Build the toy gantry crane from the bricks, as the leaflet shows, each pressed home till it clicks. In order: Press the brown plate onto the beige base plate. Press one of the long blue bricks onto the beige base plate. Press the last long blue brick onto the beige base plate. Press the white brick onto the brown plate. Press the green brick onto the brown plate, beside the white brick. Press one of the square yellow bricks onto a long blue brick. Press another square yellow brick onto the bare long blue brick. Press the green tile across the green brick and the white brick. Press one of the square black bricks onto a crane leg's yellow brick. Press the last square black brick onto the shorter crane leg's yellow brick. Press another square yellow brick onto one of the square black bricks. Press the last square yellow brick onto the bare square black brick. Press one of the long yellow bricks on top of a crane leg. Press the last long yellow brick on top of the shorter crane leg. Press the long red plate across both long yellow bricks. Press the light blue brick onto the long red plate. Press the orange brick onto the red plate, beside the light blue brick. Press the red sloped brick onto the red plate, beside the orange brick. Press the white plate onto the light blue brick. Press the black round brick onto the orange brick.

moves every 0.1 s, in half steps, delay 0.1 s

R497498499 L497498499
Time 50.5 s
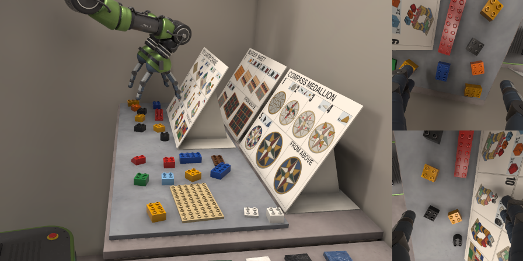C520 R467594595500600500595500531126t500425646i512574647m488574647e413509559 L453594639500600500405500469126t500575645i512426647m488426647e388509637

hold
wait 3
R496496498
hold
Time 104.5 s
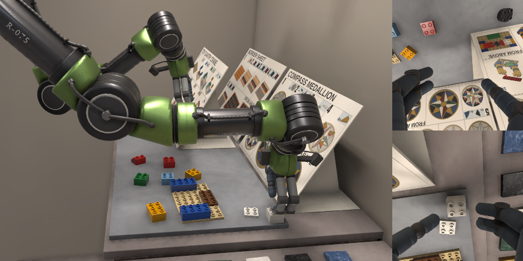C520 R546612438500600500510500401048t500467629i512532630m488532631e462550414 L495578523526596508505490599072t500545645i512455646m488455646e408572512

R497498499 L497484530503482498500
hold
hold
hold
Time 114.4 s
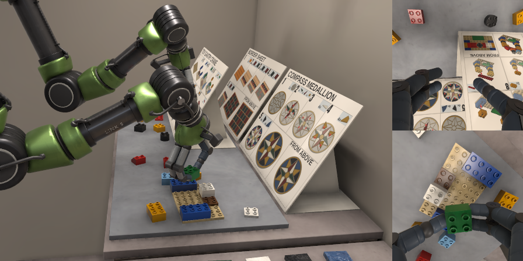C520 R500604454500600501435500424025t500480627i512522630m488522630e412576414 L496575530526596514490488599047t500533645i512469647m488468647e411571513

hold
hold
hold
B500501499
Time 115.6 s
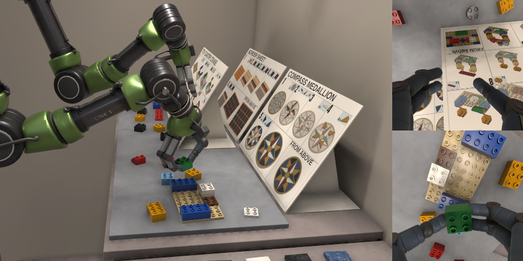C520 R493604466501600500425500434025t500480627i512522630m488522630e401576435 L497575545527596511502488599047t500533645i512469647m488468647e411571534

B497538476
B498524485
B499510494
hold
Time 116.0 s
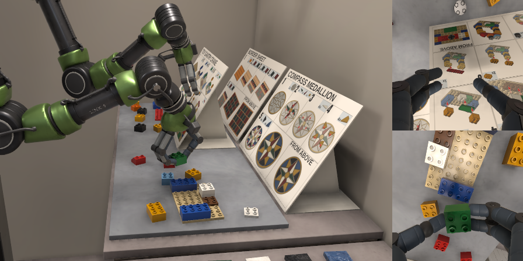C520 R490604473500600500421500439025t500479628i512521630m488521630e395576449 L498575551528596509508488599047t500533645i512469647m488468647e412571548

hold
hold
hold
hold
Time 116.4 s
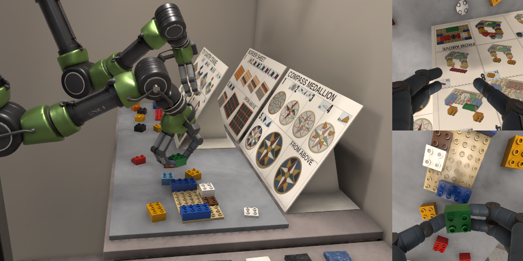C520 R490604471500600500421501439025t500479628i512521630m488521630e395576449 L498574549528596510508488599047t500533645i512469647m488468647e412571548

hold
hold
hold
hold
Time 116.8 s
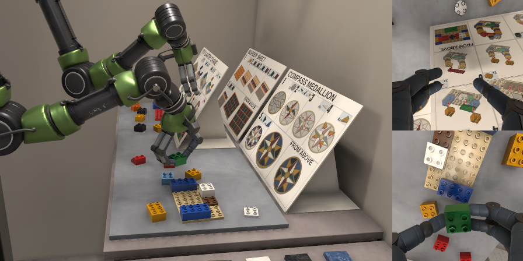C520 R490604472500600500421500439025t500479628i512521630m488521630e395576450 L498575550528596509508488599047t500533645i512469647m488468647e412571548

hold
hold
R511500488500506500500
R527502471498516501500
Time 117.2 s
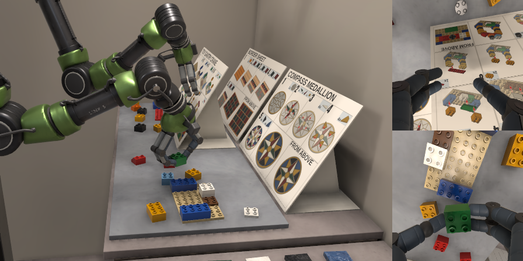C520 R491604471500600500420500440025t500479628i512521630m488521630e395576450 L498574550528596509508488599047t500533645i512469647m488468647e412571548

R553506448498528501500
R571508429498538501500
R581516418498546501500
R581522418497546502500
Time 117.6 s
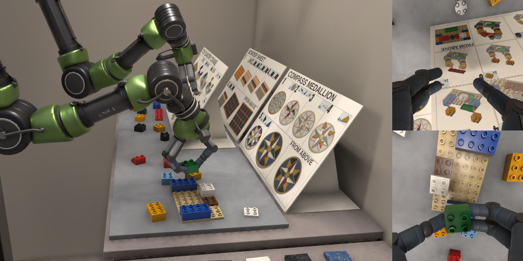C520 R500605462499600500411499454025t500479628i512521630m488521630e401574449 L498574550528596509508488599047t500533645i512469647m488468647e412571548

R561530438496538500500
R539532461497528499500
R515524483499516498500
hold
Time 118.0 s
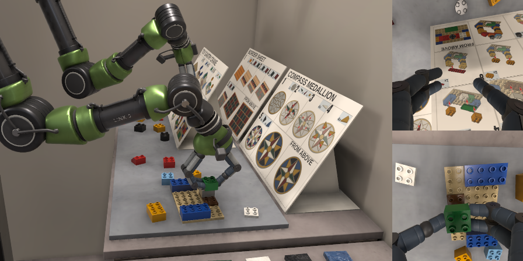C520 R510611452498600499403497475025t500479628i512521630m488521630e409572448 L498575549528596509508488599047t500533645i512469647m488468647e412571548

hold
hold
hold
R500512500
R500522500503500501500
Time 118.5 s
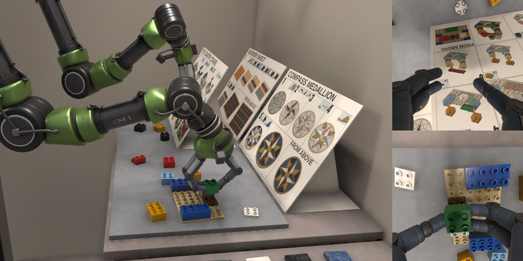C520 R511611451498600499403498476025t500479628i512521630m488521630e409572447 L498575550528596509508488599047t500533645i512469647m488468647e412571548

R498528501
R497522502
R497518502
R497512502
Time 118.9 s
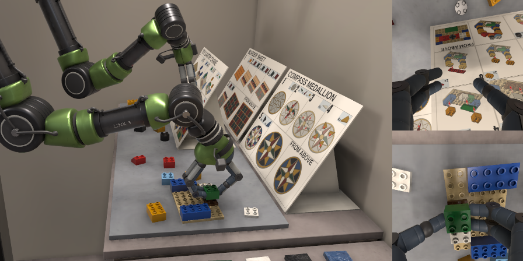C520 R511616452498600500403498476025t500479628i512521630m488521630e409572447 L498575550528596509508488599047t500533645i512469647m488468647e412571548

hold
R496506500
R496512500
R496520500
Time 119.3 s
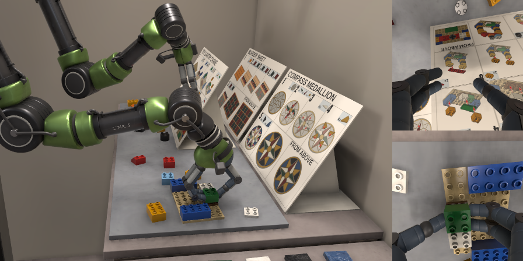C520 R511617452498600500403498476025t500479628i512521630m488521630e408572447 L498574550528596509508488599047t500533645i512469647m488468647e412571548

R496524500
hold
R497510499
R497500499
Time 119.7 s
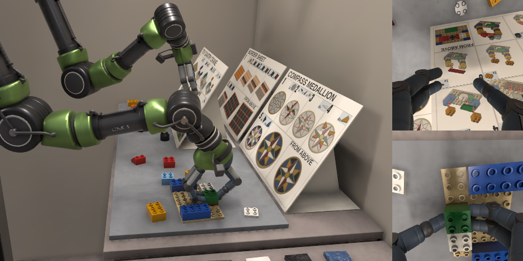C520 R511618452499600500403499476025t500479628i512521629m488521629e408572447 L498574550528596509508488599047t500533645i512469647m488468647e412571548

hold
R497500499
R497500499
hold
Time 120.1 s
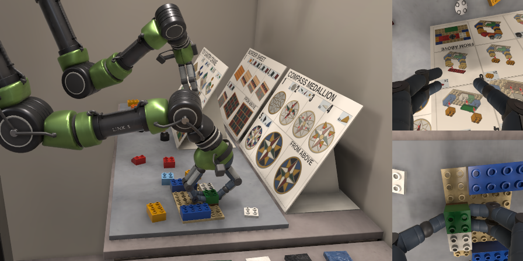C520 R511618452498600500403498476025t500479628i512521629m488521629e408572447 L498575550528596509508488599047t500533645i512469647m488468647e412571548

hold
R498498501t500514493i500487494m500487494 L502486515
Rt500505498i500495498m500495498 L509470532
R498496501t500499500i500501500m500501500 L516446556
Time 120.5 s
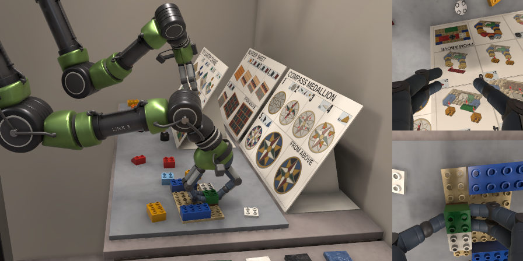C520 R511618452498600500403498476025t500479628i512521629m488521629e408572447 L498574550528596509508488599047t500533645i512469647m488468647e412571548

R498492501t500498500i500502500m500502500 L522430573
R498478501t500497500i500503500m500503500 L530414592
R500462500500496500500t500496500i500504500m500504500 L533404605
R503446501500480500500t500490500i500508500m500509500 L534402611502496499500
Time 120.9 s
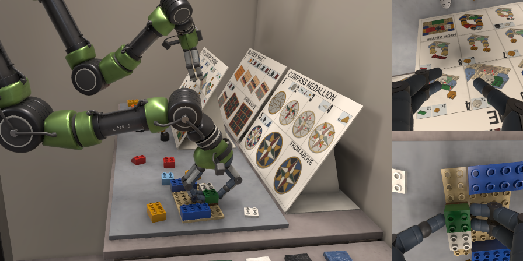C520 R510617452498600500403498476030t500476629i512524630m488524630e408572447 L503563562528596509508488599047t500533645i512469647m488468647e421568551

R507436500500462500500t500492500m500507500 L536408610503490498500
R515424502502442499500i500505501 L543420598507474493500
R525412503502428499500t500498501m500502501 L551428589514458489500
R534406505502418499500 L560432592518444484500
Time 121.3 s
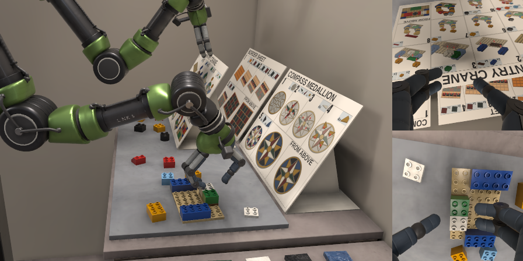C520 R512607452498600500409498458046t500468629i512531630m488531630e412571447 L510547581528595512502487599047t500533645i512469647m488468647e435559557

R538402504502416499500 L567428600522438482500
R536404505502418499500 L568430613521436480500
R536408505502422499500 L568436620518438479500
R529424505502434499500 L566448628513442475500
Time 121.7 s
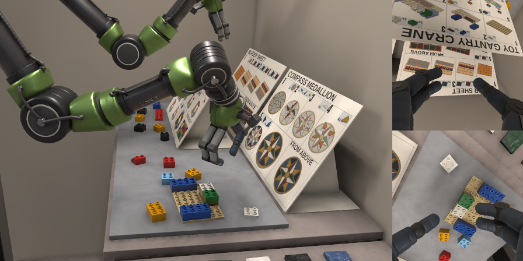C520 R518590453499600499440499420048t500467630i512532631m488532631e427564444 L522535598529590533466478591047t500533645i512469647m488468647e448548561

R521440503502450499500 L570460631508446471500
R511464503502470499500 L575480628497448462500
L579502618488450451500
L576524594477452444500
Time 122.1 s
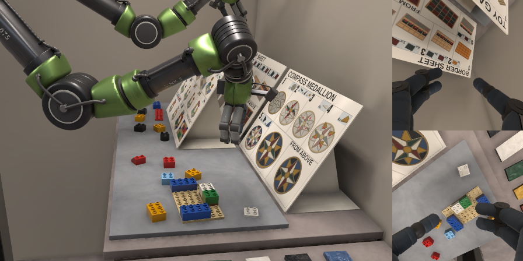C520 R523579453501600500470500405048t500467630i512532631m488532631e437556443 L535528621529583547434482573047t500533645i512469647m488468647e459532571

L570538570469452439500
L561546544463452441500
L552550526459450443500
L541550512455448448500
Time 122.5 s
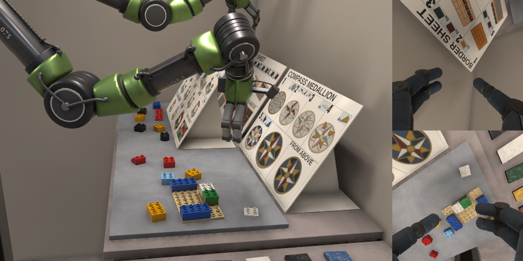C520 R523579454501600500472500404048t500467630i512532631m488532631e438556443 L549533635543579545415519549047t500533645i512469647m488468647e463521581

L530548503451446453500
L519544500450444458500
L509542499450440465500
L500538500450438470500
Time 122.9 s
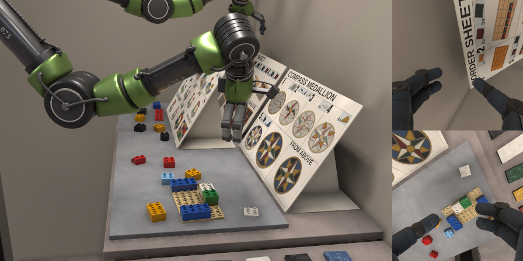C520 R523579454500600500472500404048t500467630i512532631m488532631e438556443 L556542637552576539415552511047t500533645i512469647m488468647e463516587

L491534501449436475500
L482532504451434481500
L475526509451434486500
L468518513450432489500
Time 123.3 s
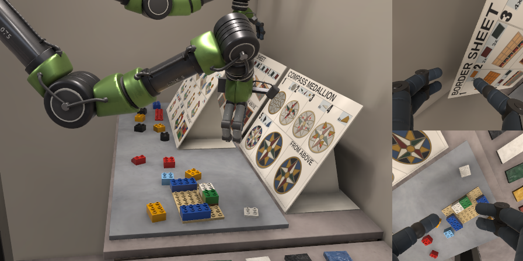C520 R523579454500600500472500404048t500467630i512532631m488532631e438556443 L555549638549580536430560462047t500533645i512469647m488468647e462513592

L465510515450432489500
L458502517451430490500
L456494516453430492500
L454482513451432493500
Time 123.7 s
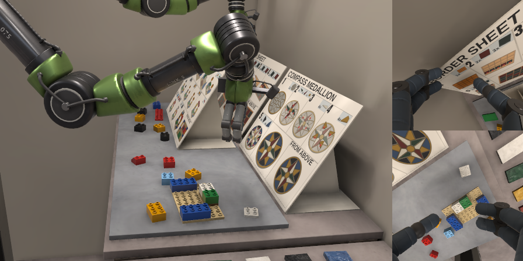C520 R523579454500600500472500404048t500467630i512532631m488532631e438556443 L550552641540587530458546422047t500533645i512469647m488468647e459513599

L450474510451432493500
L441464508450432496500
L432456505450432499500
L421448505449432501500
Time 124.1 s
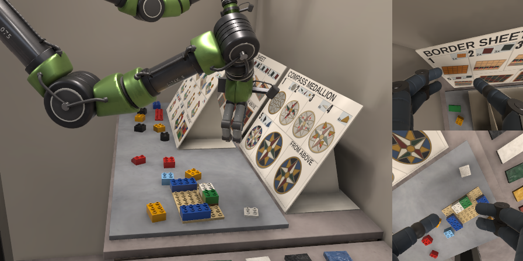C520 R523579454500600500472500404048t500467630i512532631m488532631e438556443 L542548643533593518498520402047t500533645i512469647m488468647e453517605

L407442506451432505500
L390440512456428509500
L375446519462426512500
L364462528472422515500
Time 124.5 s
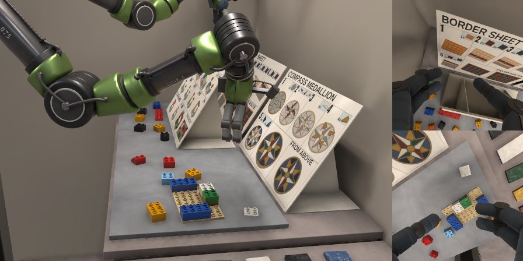C520 R523579454500600500472500404048t500467630i512532631m488532631e438556443 L526539645526596503538492408047t500533645i512469647m488468647e445526611

L360484533481420519500
L365514530489420524500
L377542523494426528500
L395566514495440527500
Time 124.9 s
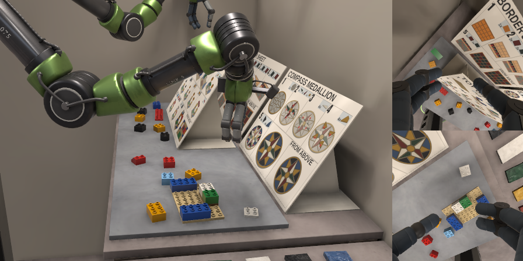C520 R523579454500600500472500404048t500467630i512532631m488532631e438556443 L503535650516599499577487438047t500533645i512469647m488468647e433537614

L414586506499456524500
L438610506499476517500
L457632506500490512500
L469648507
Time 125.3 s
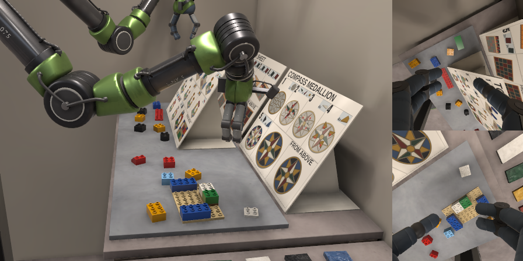C520 R523579454500600500472500404048t500467630i512532631m488532631e438556443 L487549653502600500593498464047t500533645i512469647m488468647e425548609

L478654507
L484654505
L486652504
L489646502
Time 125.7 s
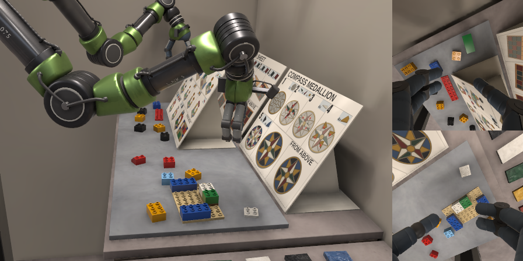C520 R523579454500600500472500404048t500467630i512532631m488532631e438556443 L483576655500600500593500464047t500533645i512469647m488468647e416558602

L491638501
L493612500
L494586499
L497554499
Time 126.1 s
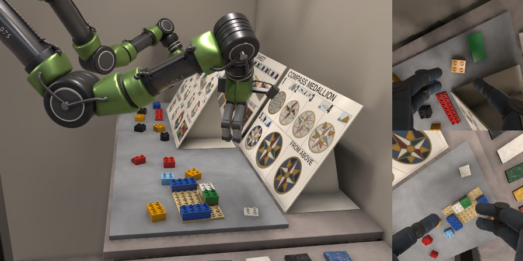C520 R523579454500600500472500404048t500467630i512532631m488532631e438556443 L481603655499600500593501464047t500533645i512469647m488468647e411563596

L496534498
L496516498
hold
hold
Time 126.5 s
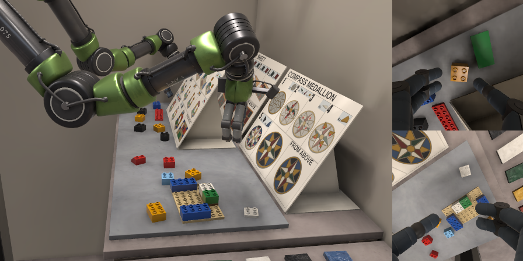C520 R523579454500600500472500404048t500467630i512532631m488532631e438556443 L481609655500600500593500464047t500533645i512469647m488468647e410564595

L499498498
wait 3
R498500497 L498496497
R497500495 L500496496
hold
L498496497
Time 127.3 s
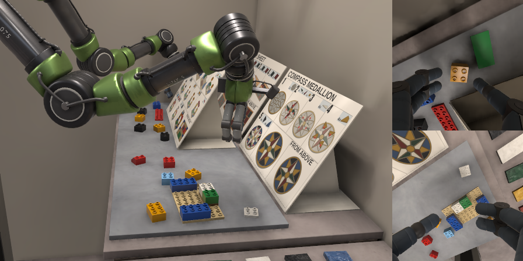C520 R523579454500600500472500404048t500467630i512532631m488532631e438556443 L481609655500600500593500465047t500533645i512469647m488468647e410564595

hold
hold
hold
L501520497t500495500i500505500m500506500
L502540496500498500500
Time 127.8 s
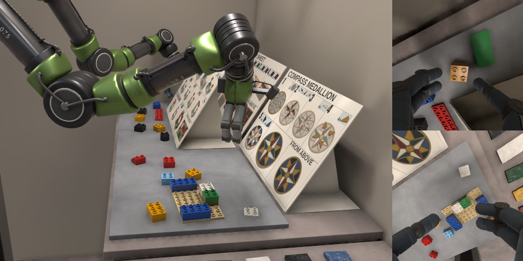C520 R523579453500600500472500404048t500467630i512532631m488532631e438556442 L481609655500600500593500465047t500533645i512469647m488468647e410564595

L502546496t500495500i500505500
L502534499t500495500i500505500m500506500
L499518498t500495500i500505500m500506500
Lt500495500i500505500m500506500
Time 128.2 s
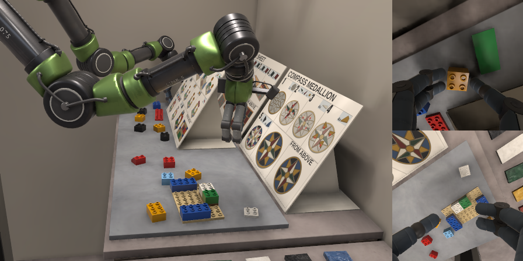C520 R523579453500600500472500404048t500467630i512532631m488532631e438556442 L482616655499600500594501465034t500526645i512475647m488475647e410564594

Lt500495500i500505500m500506500
Lt500501500i500505500m500501500
Lt500494498i500505498m500506498
Lt500481492i500514495m500516494
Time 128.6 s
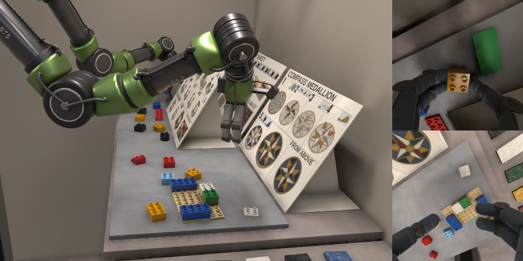C520 R523579453500600500472500404048t500467630i512532631m488532631e438556442 L482617655500600500594500465029t500525646i512478647m488479647e410564594

Lt500469485i500522491m500524490
L499496498t500467484i500524490m500526489
L497480499t500469485
L492462498i500525489m500526488
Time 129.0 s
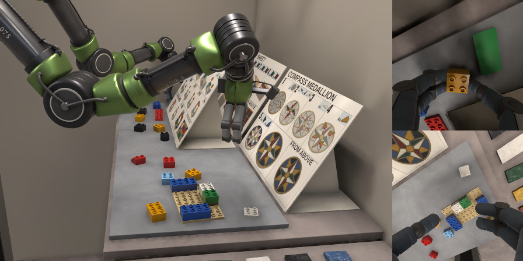C520 R523579453500600500472500404048t500467630i512532631m488532631e438556442 L482617655500600500594500465025t500521644i512479646m488480647e410564594

L470442490
L445432480
L412428468
L389430459
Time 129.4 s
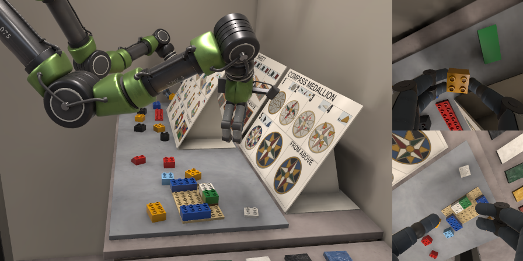C520 R523579453500600500472500404048t500467630i512532631m488532631e438556442 L476607653500600501594500465025t500522644i512479646m488480646e408566593

L382436437
L391442417
L421456389
L449470367
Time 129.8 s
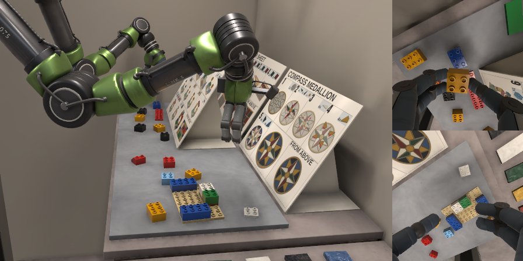C520 R523579453500600500472500404048t500467630i512532631m488532631e438556442 L455595640501600501594500465025t500522644i512479646m488480646e394573579

L480486352
L500494346
L517502346
L525506348498504501500
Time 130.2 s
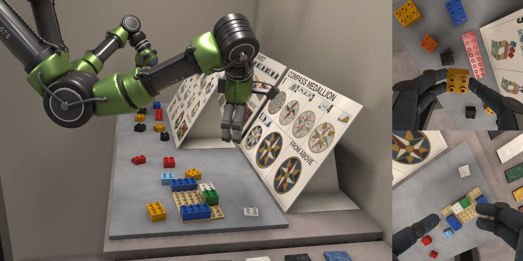C520 R523579453500600500472500404048t500467630i512532631m488532631e438556442 L453594617500600501594501465025t500522644i512479646m488480646e387576567

L533510349497514499500
L537512352497524499500
L541514354497530499500
L542514353497532499500
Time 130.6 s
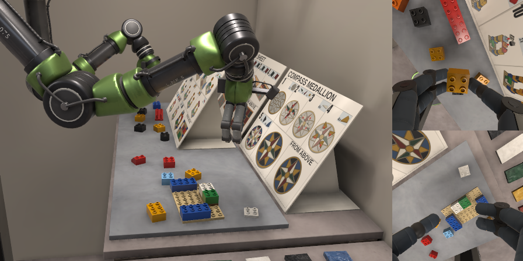C520 R523579453500600500472500404048t500467630i512532631m488532631e438556442 L459595591499600501590501457025t500522644i512479646m488480646e378577557

L545514354497532499500
L545516354499534498500
L545516354499534498500
L545516354497534499500
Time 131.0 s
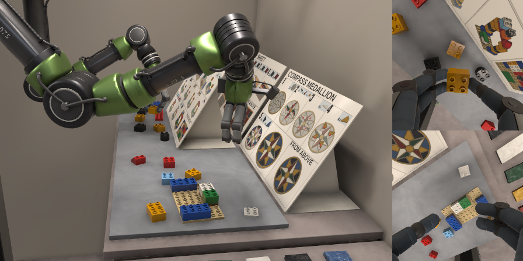C520 R523579453500600500472500404048t500467630i512532631m488532631e438556442 L467598565499600501580502440025t500522644i512479646m488480646e376577557

L545514354497532499500
L544514352497532499500
L545514354497532499500
L545514354497534499500
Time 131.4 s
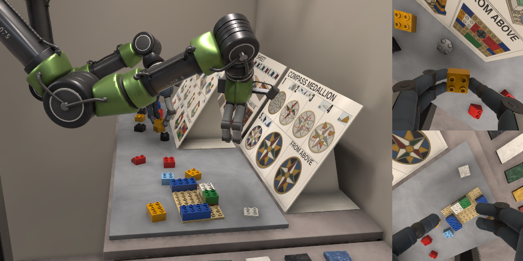C520 R523579453500600500472500404048t500467630i512532631m488532631e438556442 L474601539499600501567502426025t500522644i512479646m488480646e382577558

L545514354497534499500
L546514351497534499500
L546512351497532499500
L544508352497532499500
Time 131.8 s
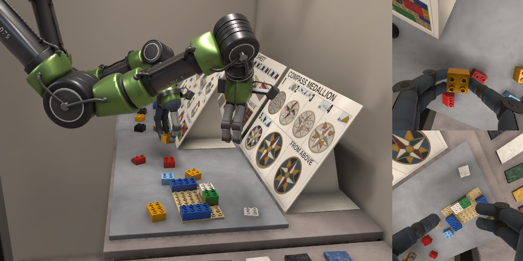C520 R523579453500600500472500404048t500467630i512532631m488532631e438556442 L482604513499600501551502414025t500522644i512479646m488480646e394576554

L544502352497532499500
L541498354497532499500
L537490359497530499500t500471486m500527488
L532486371497526499500
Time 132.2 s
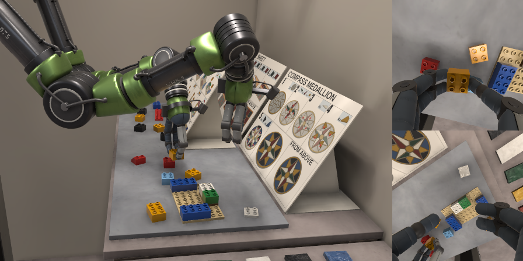C520 R523579453500600500472500404048t500467630i512532631m488532631e438556442 L489604488498600501533502406025t500522644i512479646m488480646e408572544

L525492397
L517502426499508498500
L510512456
L505514478
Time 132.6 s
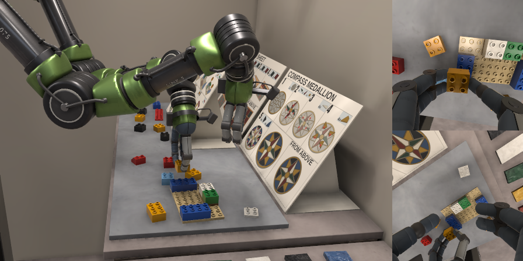C520 R523579453500600500472500404048t500467630i512532631m488532631e438556442 L493604470499600501524502403025t500522644i512479646m488480646e418566533

hold
L500504500
hold
hold
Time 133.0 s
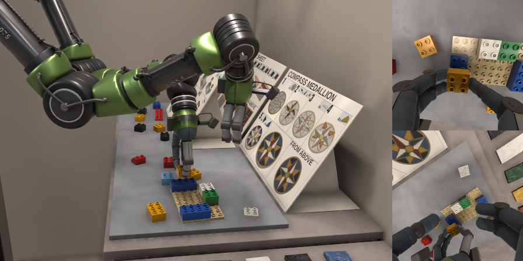C520 R523579453500600500472500404048t500467630i512532631m488532631e438556442 L494606468499600501524501403025t500522644i512479646m488480646e419565532

hold
hold
L498500504
hold
L498500504
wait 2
L498510501503502501500
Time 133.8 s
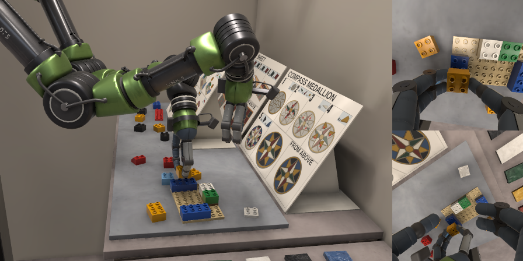C520 R523579453500600500472500404048t500467630i512532631m488532631e438556442 L494606468499600501524501403025t500522644i512479646m488480646e419565532

L498520501505504504500
L500522500
L500514500
L498508501502502499500
